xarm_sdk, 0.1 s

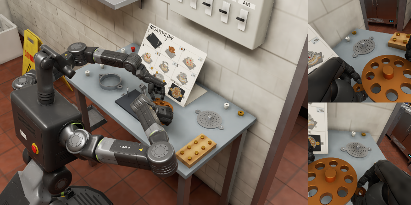R 468 -239 103, 19 29 -94, 83 -56 0, 7, tips 16 31 124, 15 61 127, 7 45 63, -10 42 56, -22 42 51. L 544 -124 103, -19 -30 -93, -83 56 0, 5, tips 15 -34 125, 15 -64 126, 7 -45 63, -10 -42 56, -22 -41 51. Base. Camera -343 -1055 1245, 51 54 -67, 73 -68 0
right.set_servo_cartesian([468.2, -239.4, 103.5, -179.7, -20.2, 55.8])
right.set_gripper_position(62)
right.move_thumb(15.7, 31.0, 123.9)
right.move_index(15.3, 60.8, 126.5)
right.move_middle(6.7, 45.1, 62.7)
right.move_ring(-10.1, 42.2, 56.1)
right.move_little(-21.8, 41.8, 51.2)
left.set_servo_cartesian([544.1, -123.8, 102.8, -179.8, -20.8, -123.8])
left.set_gripper_position(47)
left.move_thumb(15.1, -34.3, 124.6)
left.move_index(15.5, -64.0, 125.9)
left.move_middle(6.5, -45.1, 62.9)
left.move_ring(-9.7, -42.3, 56.0)
left.move_little(-21.9, -41.4, 50.9)
base.move(0.0, 0.0, 0.0)

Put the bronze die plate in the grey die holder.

right.set_servo_cartesian([476.9, -216.3, 109.1, -179.7, -20.3, 62.8])
right.set_gripper_position(0)
right.move_thumb(20.3, 71.7, 102.5)
right.move_index(25.5, 15.1, 99.1)
right.move_middle(6.6, 45.1, 62.5)
right.move_ring(-10.6, 41.7, 56.6)
right.move_little(-21.2, 40.9, 51.8)
left.set_servo_cartesian([539.5, -90.6, 108.5, -179.9, -20.8, -117.3])
left.set_gripper_position(0)
left.move_thumb(21.1, -76.6, 101.6)
left.move_index(24.4, -20.2, 99.9)
left.move_middle(6.5, -45.2, 63.0)
left.move_ring(-9.8, -42.5, 55.9)
left.move_little(-21.3, -40.6, 51.6)
base.move(0.1, -0.1, 0.0)
